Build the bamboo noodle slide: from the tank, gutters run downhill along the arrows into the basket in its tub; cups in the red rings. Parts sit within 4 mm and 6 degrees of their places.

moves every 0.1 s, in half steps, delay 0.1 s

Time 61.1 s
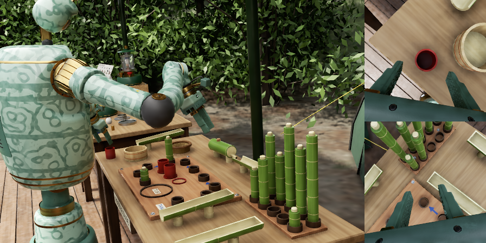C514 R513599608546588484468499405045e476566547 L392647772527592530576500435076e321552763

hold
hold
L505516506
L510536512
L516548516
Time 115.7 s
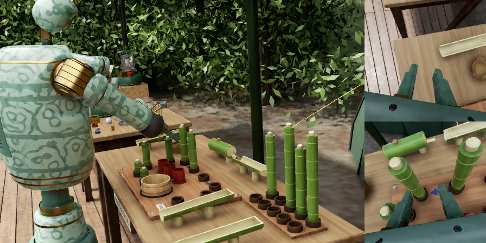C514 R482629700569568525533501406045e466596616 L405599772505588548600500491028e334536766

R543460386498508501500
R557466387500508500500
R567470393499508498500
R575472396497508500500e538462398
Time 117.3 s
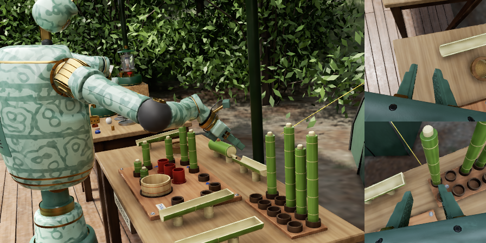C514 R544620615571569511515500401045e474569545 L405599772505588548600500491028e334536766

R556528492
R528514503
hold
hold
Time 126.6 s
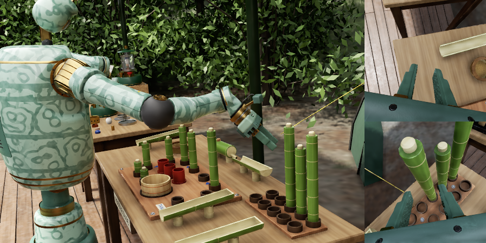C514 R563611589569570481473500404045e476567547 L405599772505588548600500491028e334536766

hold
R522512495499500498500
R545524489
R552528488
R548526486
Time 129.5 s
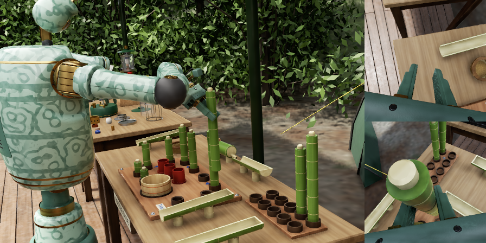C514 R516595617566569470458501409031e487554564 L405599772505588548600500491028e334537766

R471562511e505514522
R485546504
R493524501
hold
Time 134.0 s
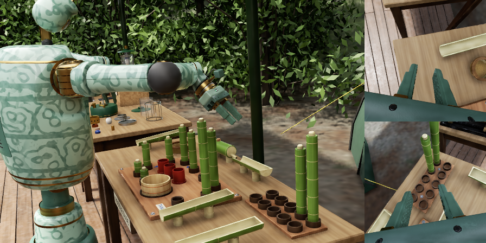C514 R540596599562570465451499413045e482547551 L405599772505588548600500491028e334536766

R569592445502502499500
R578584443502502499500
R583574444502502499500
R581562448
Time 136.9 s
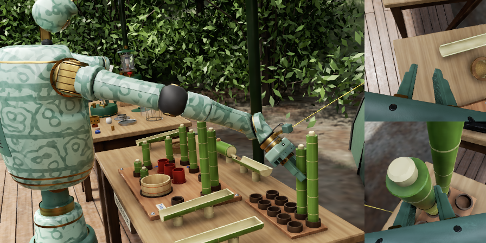C514 R582632570562569463449499414030e487563568 L405599772505588548600500491028e334536766

R500464500e502474483
R495442504e498466473
R491428510500498500500
R479420531500496500500
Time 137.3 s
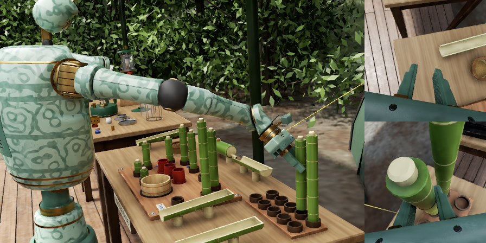C514 R581621571562569463449500414030e486557563 L405599772505588548600500491028e334537766

R465420555500494500500
R454430580500492500500
R449446595500492500500
R448460606500492500500
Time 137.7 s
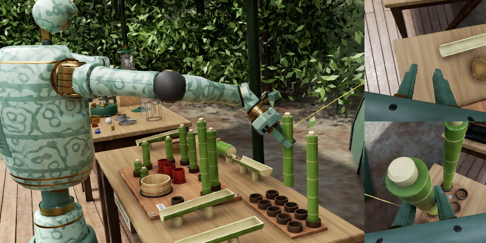C514 R572607587564569467454500411030e485551558 L405599772505588548600500491028e334537766

R447472612500490500500e513486531
R447480612500490500500
R446484613500490500500
R444488614500490500500
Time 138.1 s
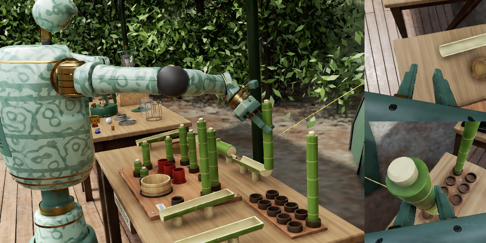C514 R561602611567569471461500408030e488549566 L405599772505588548600500491028e334536766

R441492611500490500500
R433498607500488503500e513496559
R427502600500490503500e510494559
R422506594500490500500e507500562
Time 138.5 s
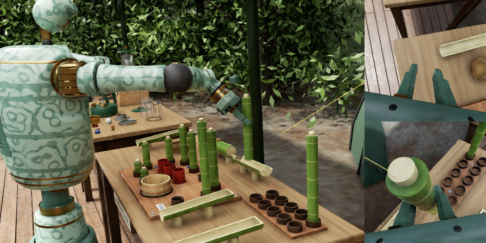C514 R545601637568569477469500405030e491548579 L405599772505588548600500491028e334537766

R417512587500490500500e504504561
R409518581500490500500
R405524574500490500500
R407536567500490500500
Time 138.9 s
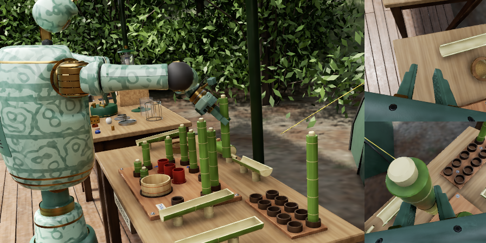C514 R528605652570569482475500403030e491550592 L405599772505588548600500491028e334536766

R412546560501490502500
R430552548
R450558534500496500500
R473552520
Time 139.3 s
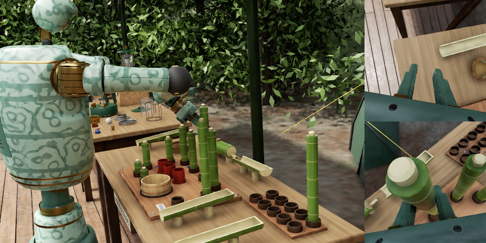C514 R512618664571569486481500402030e489556604 L405599772505588548600500491028e334536766

R486542509
R494522502501498502500
R499506498
hold
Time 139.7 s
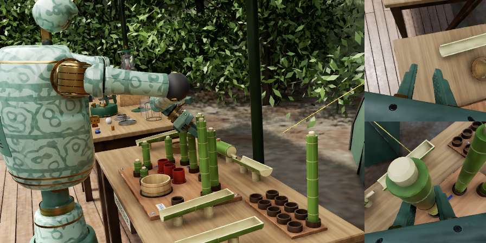C514 R511622664571569487482500402030e488560606 L405599772505588548600500491028e334536766

hold
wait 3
R500496497
hold
hold
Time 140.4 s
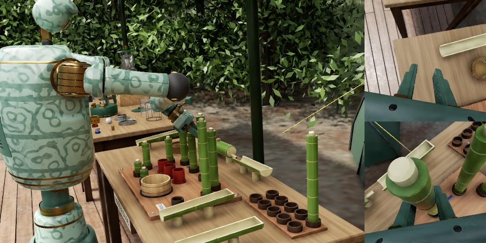C514 R511622664571569487482500402030e488559606 L405599772505588548600500491028e334536766

hold
R496508501
R496518501499500498500
R497524500
R499526498
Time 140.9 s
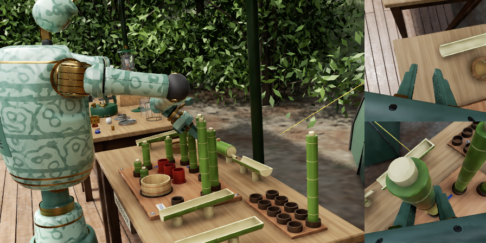C514 R510626664571569486481500402030e488562607 L405599772505588548600500491028e334536766

R500524500
R499520498
R499514498
R497512500
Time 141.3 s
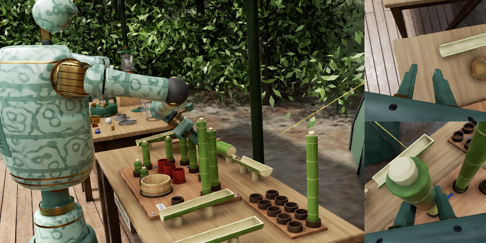C514 R510630664571569486482500402031e487564607 L405599772505588548600500491028e334536766

R498506501
R500502500
hold
hold
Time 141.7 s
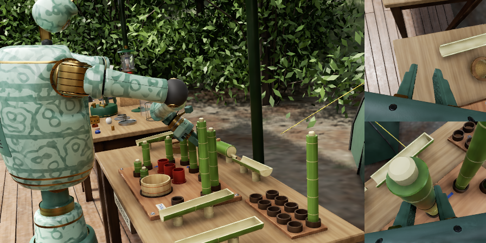C514 R510631664571569486482499402031e487565607 L405599772505588548600500491028e334536766

R500502500501500502514
hold
hold
hold
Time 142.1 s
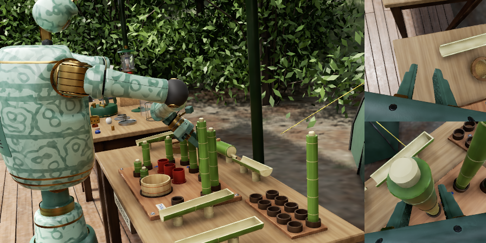C514 R510631664571569487482500402045e487565607 L405599772505588548600500491028e334536766

R487492500
R465480505
R443464506
R428444498499502498500
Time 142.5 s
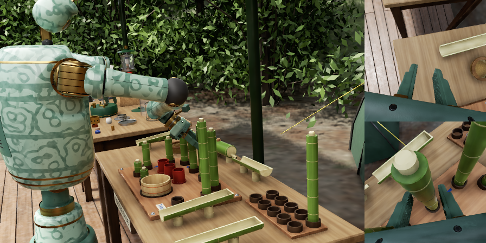C514 R503627665571569487482500402045e487563609 L405599772505588548600500491028e334536766

R431424479499504498500e508438516
R447408455500506500500e513410500
R471400433500508500500e515396472
R492402418498510501500e512400449
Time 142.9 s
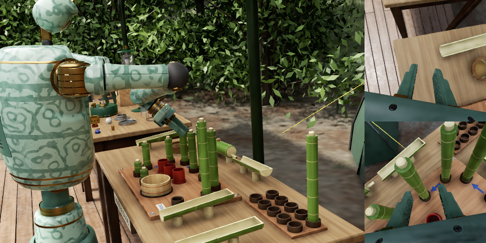C514 R492608657571569485479501402045e489546608 L405599772505588548600500491028e334536766

R510412409497512500500e511416423
R529422400497512500500
R545434398497510500500
R554442396498510501500
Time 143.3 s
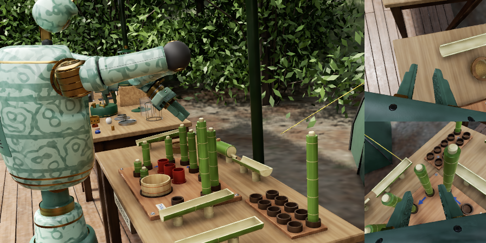C514 R497591637570569480472500404045e491532586 L405599772505588548600500491028e334536766

R562452396500512500500
R571462397499512498500
R578474396499510498500
R582486398500510500500
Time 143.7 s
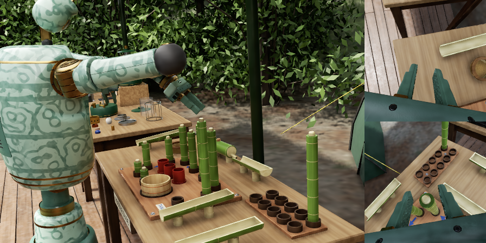C514 R512583615567569475465500406045e485536558 L405599772505588548600500491028e334536766

R586500403500510500500
R588512409499510498500
R592524416499508498500
R593536420499508498500
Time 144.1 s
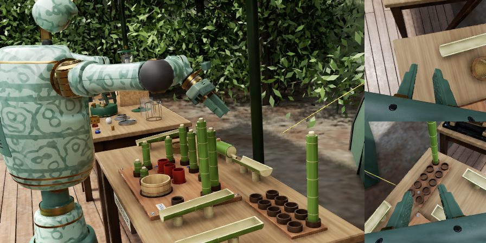C514 R531586595565570470458500409045e477543542 L405599772505588548600500491028e334536766

R595546424500510497500
R592550432502508499500
R593556433502508499500
R594556435502508499500
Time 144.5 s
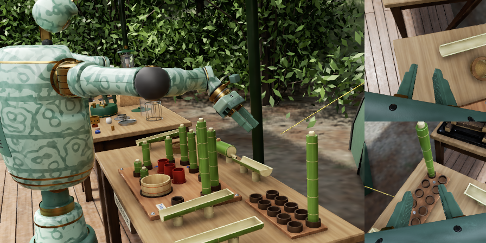C514 R551597579563570465452500412045e476546541 L405599772505588548600500491028e334536766

R592554439500506497500
R588552443
R576546450502502499500e524510535
R560534463
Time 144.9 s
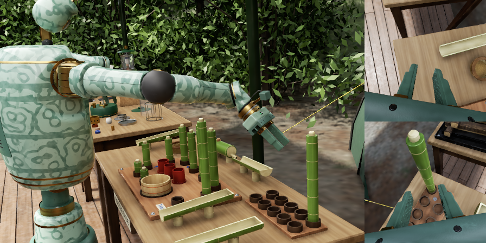C514 R572609565561570463448500414045e480549547 L405599772505588548600500491028e334536766

R539520478
R514508491499498498500
R503500500
hold
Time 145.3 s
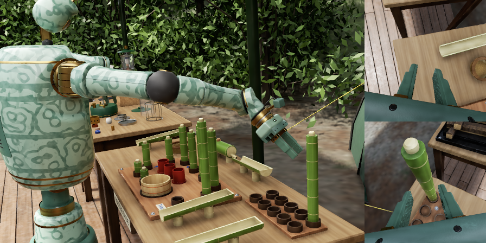C514 R575611563562569463449500414045e481550550 L405599772505588548600500491028e334536766

R500500500
hold
R503502497
R518512487
R533524478
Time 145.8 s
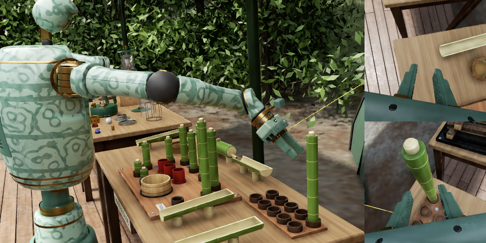C514 R577612562562569463449500414045e482551551 L405599772505588548600500491028e334536766

R541528474
R541526474500500500500
R535520479
R524514485500500500460
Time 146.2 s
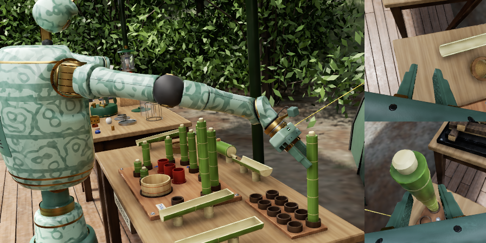C514 R585618557562569463449499414045e486555560 L405599772505588548600500491028e334536766

R514506491500500500460
R503500497500500500464
hold
R500498500
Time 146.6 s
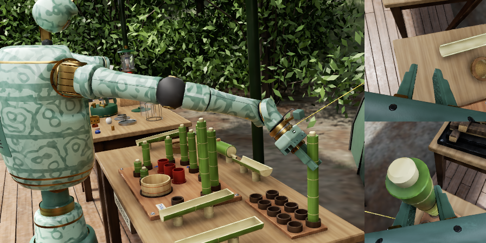C514 R587619556561570463449499414031e486557562 L405599772505588548600500491028e334536766

R500484500
R500466500
R497446503
R492430509499498498500
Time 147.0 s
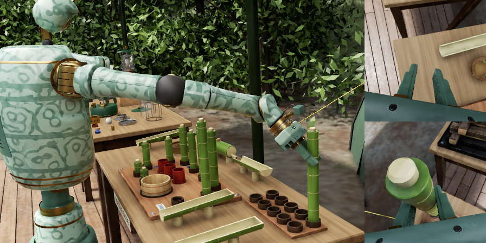C514 R587612556561570463449499414031e486554560 L405599772505588548600500491028e334536766

R479422525499490498500
R463420543500482500500
R449428563500476500500
R439440580502472499500
